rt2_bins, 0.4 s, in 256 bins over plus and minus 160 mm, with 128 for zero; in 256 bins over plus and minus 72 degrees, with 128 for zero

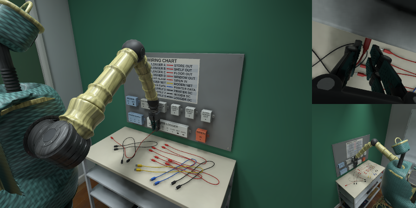R 845 -69 130, 11 0 -99, 1 -100 0, 21. Camera -180 -747 766, 79 52 -34, 54 -84 -2

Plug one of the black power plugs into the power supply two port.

0 84 130 145 128 128 131 207
